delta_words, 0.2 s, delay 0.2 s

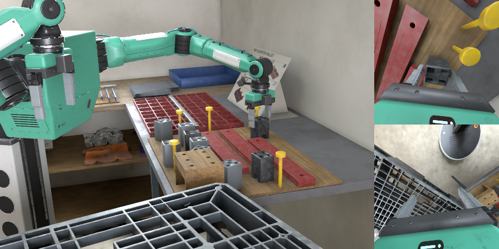R -299 239 952, 0 100 0, 29 0 96, 110. L 255 505 1624, -1 100 0, 83 1 56, 68. Base. Camera 576, -1 29 96, 100 4 0

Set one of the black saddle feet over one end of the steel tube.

R right 0 L right 0 tipaway 0 close 22 B500500500
